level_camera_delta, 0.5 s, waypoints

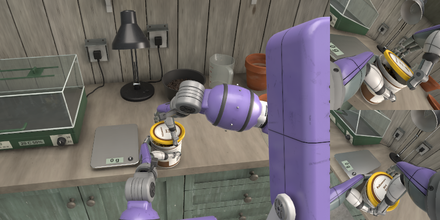R -9 577 652, -2 100 1, -46 -1 89, 96, tips 15 -14 121, 21 111 121, 4 112 122, -13 109 121. L -9 642 652, 72 26 65, 67 1 -75, 96, tips 15 6 124, 21 -107 121, 4 -105 125, -12 -104 122. Camera 707, -1 60 80, 100 2 0

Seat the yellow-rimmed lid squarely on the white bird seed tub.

R498500499500500500499t499512502i499489503m500495501r500497501 L500500500500500500486t496479502i501506502m501515502r500507502
